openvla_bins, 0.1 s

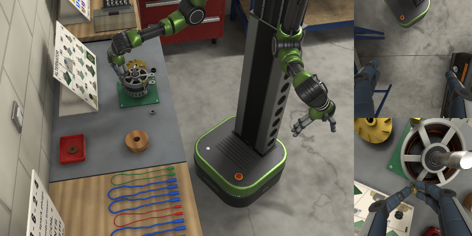R -275 -210 1907, 6 68 73, 71 48 -51, 6, tips 0 -11 145, 12 12 146, -12 12 146. L 525 47 1499, 3 65 76, 100 -6 2, 126, tips 0 75 145, 12 -74 147, -12 -74 147. Base. Camera 1439, -3 -65 -76

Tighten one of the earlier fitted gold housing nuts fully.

128 128 128 128 145 148 0 128 128 128 128 128 128 128 127 128 128 128 128 128 128 128 255 128 128 128 128 128 128 128 128 128 128 128 128
